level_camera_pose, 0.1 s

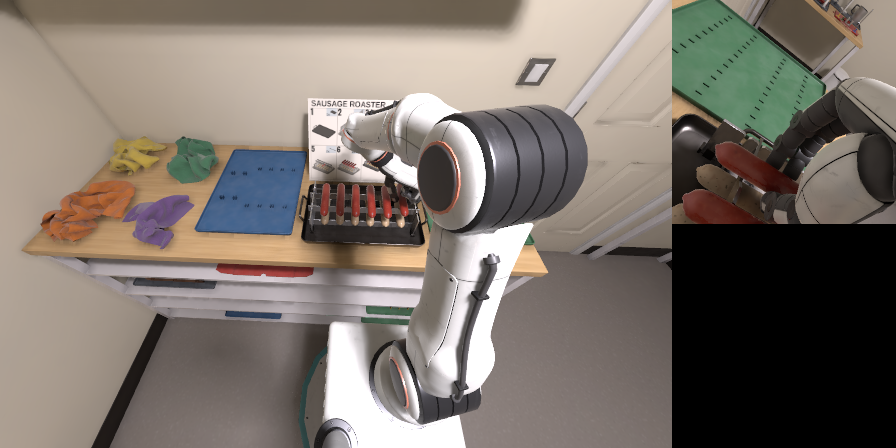R 222 571 538, 10 99 -1, 99 -10 -4, 21, tips 21 45 176, 33 87 178, 9 87 178, -14 60 80, -31 60 72. Base. Head 3 53. Camera 1535, 0 80 60, 100 0 0
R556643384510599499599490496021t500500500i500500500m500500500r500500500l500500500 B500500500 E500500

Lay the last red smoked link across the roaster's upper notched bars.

R555645385510599499599490496006t501511497i499495499m500494497l501500500
